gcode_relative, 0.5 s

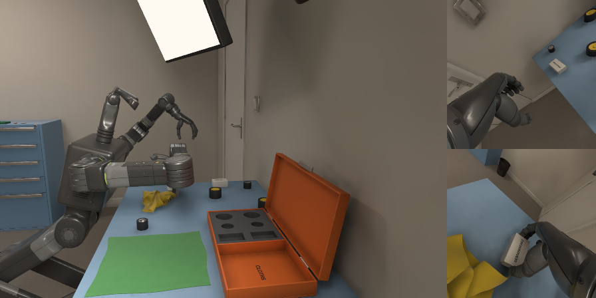R 365 117 813, 0 0 -100, -14 99 0, 73, tips 15 2 124, 24 90 126, 6 90 125, -10 40 66, -21 39 60. L 430 375 1014, 0 0 -100, -100 0 0, 57, tips 15 -11 124, 21 -82 126, 4 -83 125, -12 -84 122, -27 -85 109. Base. Camera 448 -1267 1267, 11 98 -19, 99 -11 0

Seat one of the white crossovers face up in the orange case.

T1 G91 G1 X0.8 Y-0.2 Z15.1 A0.0 B0.0 C0.0 S56.4
T1 M100 (thumb) 0.6 13.8 0.5
T1 M100 (index) -0.9 -8.3 -0.2
T1 M100 (middle) -0.2 -10.2 -1.3
T1 M100 (ring) 0.1 0.4 -5.5
T1 M100 (little) 0.7 0.6 -4.1
T2 G91 G1 X0.0 Y0.0 Z0.0 A0.0 B0.0 C0.0 S57.1
